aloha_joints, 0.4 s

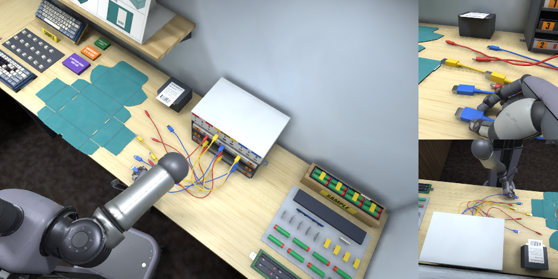R joints 88 23 19 122 -20 77 23, 379 -54 11, 31 63 -71, 90 -43 1, 2, tips 14 29 104, 17 52 105, 6 37 57, -8 34 52. Torso joints 834. Base. Camera 81 -424 1130, 44 12 -89, 36 -93 5
[1.540, 0.402, 0.326, 2.137, -0.356, 1.337, 0.405, 0.03, 0.014, 0.029, 0.104, 0.017, 0.052, 0.105, 0.006, 0.037, 0.057, -0.008, 0.034, 0.052, 0.834, 0.000, 0.000, 0.000]

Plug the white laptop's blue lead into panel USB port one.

[1.684, 0.459, 0.282, 2.251, -0.355, 1.301, 0.394, 0.00, 0.013, 0.039, 0.102, 0.015, 0.041, 0.102, 0.006, 0.037, 0.054, -0.008, 0.034, 0.049, 0.834, 0.000, 0.000, 0.000]
